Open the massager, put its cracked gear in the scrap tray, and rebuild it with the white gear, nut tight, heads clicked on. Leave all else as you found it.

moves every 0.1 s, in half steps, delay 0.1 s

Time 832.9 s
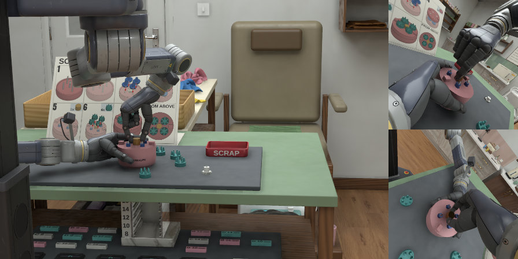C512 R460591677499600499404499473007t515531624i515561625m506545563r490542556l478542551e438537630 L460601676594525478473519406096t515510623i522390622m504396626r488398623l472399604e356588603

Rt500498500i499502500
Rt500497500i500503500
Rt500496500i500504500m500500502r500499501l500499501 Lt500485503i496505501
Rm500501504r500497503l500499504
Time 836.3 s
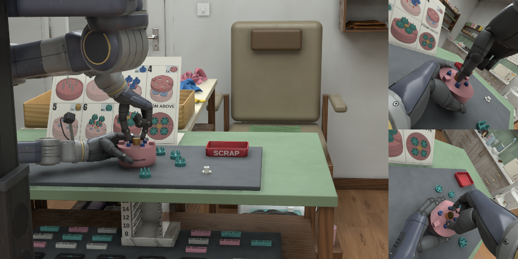C512 R460590677499600499589501546014t515526624i515567626m507544574r490540566l479539560e398535596 L460601676594525478473519406096t514510624i521389622m504395626r488398623l472399604e356588603

R502500499500604500500
R502502499498602501500e561480584
R504504499498578501500e552468568
R501506498501546502500
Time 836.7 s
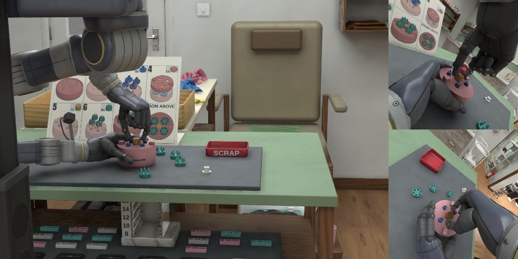C512 R460590677500600500596500473014t515526624i515567626m507544574r490540566l479539560e408537609 L460601676594525478473519406096t514510623i521389622m504395626r488398623l472399604e356588603

R501506498501520502500
hold
hold
Rt500504500i500494500
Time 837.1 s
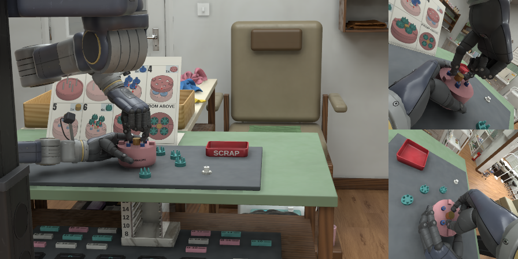C512 R460591677500600500588500453014t515526624i515567626m507544574r490540566l479539560e412535614 L460601676594525478473519406096t514510624i521389622m504395626r488398623l472399604e356588603

hold
Rt500504500i500493499
Rt500504500i500498499
R499498498t500499500i501497499
Rt500505499i501492498m500500499l500500499 Lt500485503
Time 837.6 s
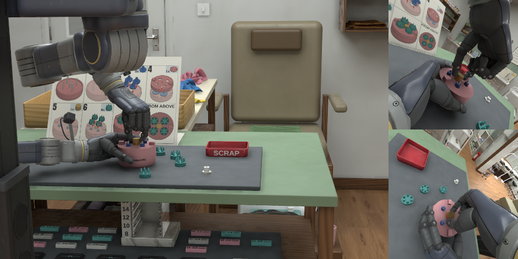C512 R460591677500600500588500453009t515530625i515564626m507544575r490540566l479539560e412535614 L460601676594525478473519406096t514510623i521389622m504395626r488398623l472399604e356588603

Rt501509497i502487496m500500497r500500497l500500497
Rt501512496i502485495
R499500498500494500500i502486496m500500497r500500497
R499500498501458502500m500500497r500500497l501501498
R498500499501418502500m500500497l501501498e448516436
